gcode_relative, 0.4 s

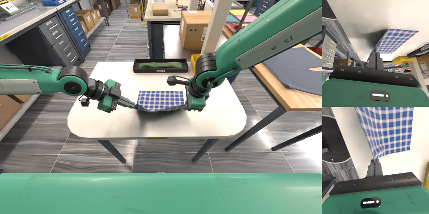R 434 -109 97, 18 9 -98, 98 0 19, 2. L 440 126 103, 16 -65 -75, 98 0 21, 2. Base. Head 0 52. Camera 129 1 490, 61 0 -79, 0 -100 0

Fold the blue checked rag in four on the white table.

T1 G91 G1 X25.1 Y-3.2 Z9.2 A-0.1 B6.9 C-0.1 S0.0
T2 G91 G1 X28.9 Y-0.4 Z10.4 A-0.1 B6.8 C-0.1 S0.0
